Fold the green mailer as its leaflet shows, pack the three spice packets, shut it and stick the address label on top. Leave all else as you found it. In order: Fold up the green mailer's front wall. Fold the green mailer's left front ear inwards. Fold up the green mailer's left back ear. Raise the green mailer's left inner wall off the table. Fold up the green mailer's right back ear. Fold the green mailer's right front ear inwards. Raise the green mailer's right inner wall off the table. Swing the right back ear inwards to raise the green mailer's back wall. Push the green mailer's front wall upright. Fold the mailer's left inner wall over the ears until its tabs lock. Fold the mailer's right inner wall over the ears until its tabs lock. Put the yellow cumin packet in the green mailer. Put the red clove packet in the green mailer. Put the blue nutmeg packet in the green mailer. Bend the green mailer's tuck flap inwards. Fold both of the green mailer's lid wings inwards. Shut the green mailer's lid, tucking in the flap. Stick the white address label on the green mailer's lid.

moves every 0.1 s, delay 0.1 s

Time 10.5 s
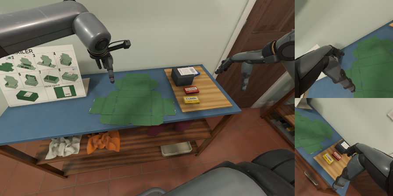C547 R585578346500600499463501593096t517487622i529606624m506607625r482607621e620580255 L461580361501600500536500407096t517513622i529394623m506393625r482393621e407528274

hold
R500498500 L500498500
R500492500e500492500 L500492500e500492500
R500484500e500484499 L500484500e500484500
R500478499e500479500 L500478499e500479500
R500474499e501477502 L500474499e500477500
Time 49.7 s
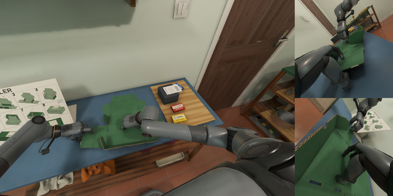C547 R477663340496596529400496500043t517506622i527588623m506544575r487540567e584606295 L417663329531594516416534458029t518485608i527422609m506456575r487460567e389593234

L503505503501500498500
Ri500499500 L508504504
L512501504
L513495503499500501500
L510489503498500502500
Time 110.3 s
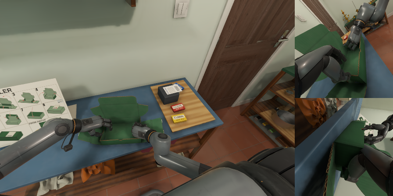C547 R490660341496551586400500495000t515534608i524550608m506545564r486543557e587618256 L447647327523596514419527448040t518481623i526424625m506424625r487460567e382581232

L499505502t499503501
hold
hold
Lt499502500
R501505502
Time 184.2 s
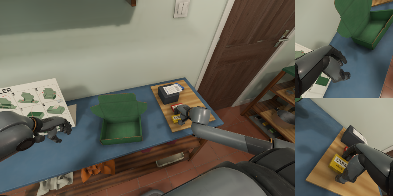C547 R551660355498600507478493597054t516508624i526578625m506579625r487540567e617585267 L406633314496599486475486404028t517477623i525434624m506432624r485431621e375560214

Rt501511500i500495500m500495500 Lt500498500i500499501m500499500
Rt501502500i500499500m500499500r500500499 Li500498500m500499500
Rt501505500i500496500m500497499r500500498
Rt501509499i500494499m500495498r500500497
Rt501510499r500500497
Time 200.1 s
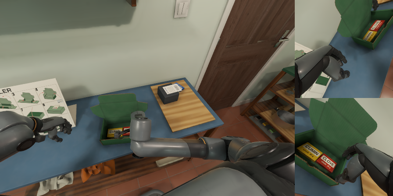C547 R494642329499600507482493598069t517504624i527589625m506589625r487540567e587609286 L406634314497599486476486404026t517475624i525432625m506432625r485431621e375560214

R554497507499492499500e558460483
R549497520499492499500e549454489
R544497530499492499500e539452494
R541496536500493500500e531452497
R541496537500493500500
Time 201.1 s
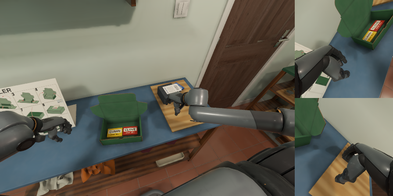C547 R541638360498600503454496589069t517504624i527589625m506589625r487540567e619561282 L406633314497599486476486404026t517475624i525432625m506432625r485431621e375560214

R538495540500492500500
R534496543500494499500
R529496547500495499500
R523497550500495500500
R518498551500495500500
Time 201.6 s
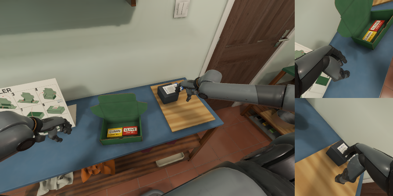C547 R559636385498600503444497583069t517504624i527589625m506589625r487540567e614555291 L406633314496599486476486404026t517475624i525432625m506432625r485431621e375560214

R516498551499495500500
R516498551499495499500
R516498551500496499500
R515499548500496499500
R509500529
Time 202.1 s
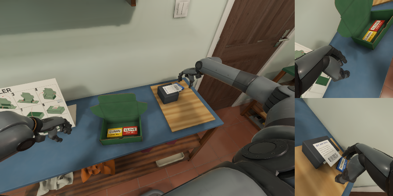C547 R567635413498600501437498578069t517504624i527589625m506589625r487540567e599570309 L406633314496599486476486404026t517475624i525432625m506432625r485431621e375560214

R504500509501499500500
R503500500501500499500
hold
R501500499
hold
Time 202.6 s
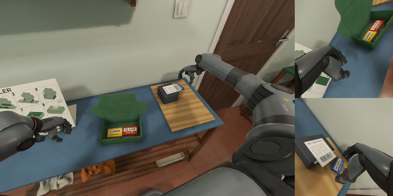C547 R568635415498600502436497577069t517504624i527589625m506589625r487540567e596571311 L406633314496599486476486404026t517475624i525432625m506432625r485431621e375560214

hold
B501500500
B510500500
B524500500
B534500501
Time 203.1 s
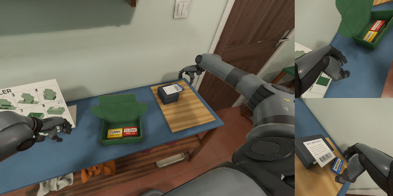C546 R567634416498600503436497577069t517504624i527589625m506589625r487540567e596571313 L405633315496599487476486404026t517475624i525432625m506432625r485431621e374560216

B533500501
B522500501
hold
L503495492501501501500
hold
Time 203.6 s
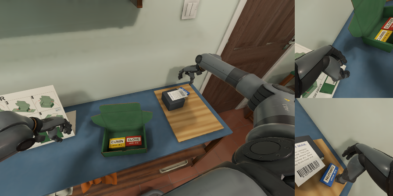C547 R568636413499600501436498577069t517504624i527589625m506589625r487540567e598570307 L406634312496599485476485404026t517475624i525432625m506432625r485431621e376559211

hold
hold
R497506507
hold
hold
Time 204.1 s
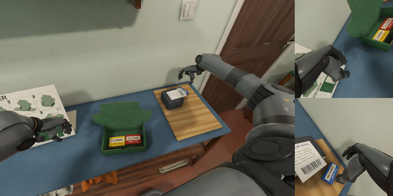C547 R568636415499600501436498577069t517504624i527589625m506589625r487540567e597571309 L406634313496599486475485404026t517475624i525432625m506432625r485431621e376560213

hold
hold
R499507501t500494500i501506500m500506500
R499513502t500488500i501512500m500512500
R500515500t500484498i502516498m500516500
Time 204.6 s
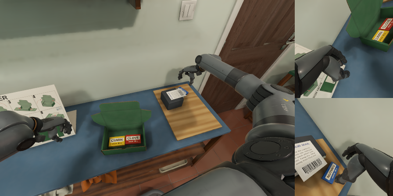C547 R568637415498600502436498577081t516498624i528595625m506595625r487540567e596572310 L406634314496599486475485404026t517475624i525432625m506432625r485431621e375560214

R501513499m500512500
R501512499
R501513500500501500500
R500514501
R500514501
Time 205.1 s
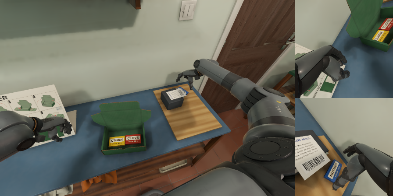C547 R568645415498600502437498578096t516487622i529606623m506607625r487540567e593575311 L406633314496599486475485404026t517475624i525432625m506432625r485431621e375560214

R500513500
R501512499
R501513500
R500514500
R500514500
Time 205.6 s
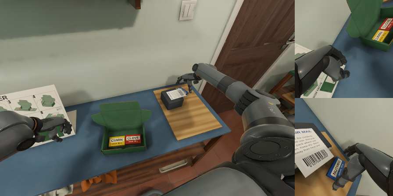C547 R568652415498600502437497578096t516487622i529606623m506607625r487540567e590579312 L406633314496599486475485404026t517475624i525432625m506432625r485431621e375560214

R500515500
R500515500
R499515500
R500513500
R500509500
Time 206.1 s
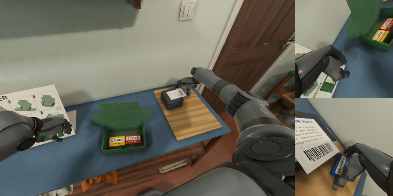C547 R568660415498600502437497578096t516487622i529606623m506607625r487540567e585582314 L406633314496599486475485404026t517475624i525432625m506432625r485431621e375560214

R500505500
hold
hold
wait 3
R501500500
hold
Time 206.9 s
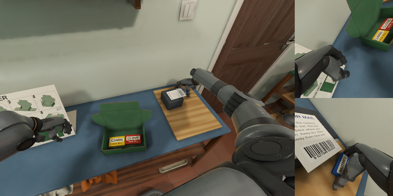C547 R568661415498600502437497577096t516487622i529606623m506607625r487540567e583583314 L406633314496599486475485404026t517475624i525432625m506432625r485431621e375560214

hold
Rt500502501i499492502m500497500
Rt500508502i499487502m500492500
Rt500511502i498484501m500489500
Rt500513501i499488500m500489500
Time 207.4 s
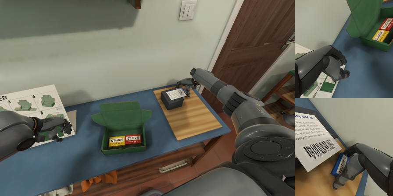C547 R569661416498600502437497577088t516492623i528594625m506600625r487540567e583583314 L406633314496599486475485404026t517475624i525432625m506432625r485431621e375560214

Rt500503501i500502500m500489500
Rt501500501i500499500m500501499
R500500500t501504503i500495501m500501500r500500499
Rt500508502i499493500m500498500r500500497
Rt500510502m500496500
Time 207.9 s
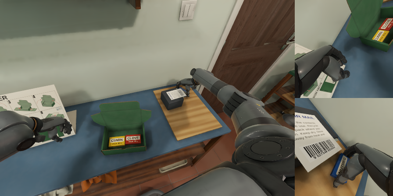C547 R569661415498600502437497577084t517493624i528593625m506595625r487540566e583583314 L406633314496599486475485404026t517475624i525432625m506432625r485431621e375560214

Rt500510502r500500497
R500498500t500510502i499492501m500496500r500500497
R500490500m500495500r500500497
R500479500r500500497
R500466500
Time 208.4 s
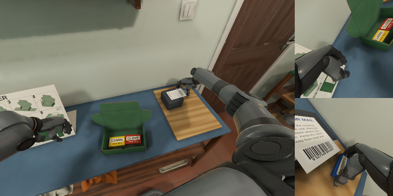C547 R569657415499600502437497578082t516495624i528592625m506594625r487540561e587581313 L406633314496599486475485404026t517475624i525432625m506432625r485431621e375560214

R500456500m500496500r500501497e522478495
R500453497
R500456492
R502468478t501510502r500501498
R503482467
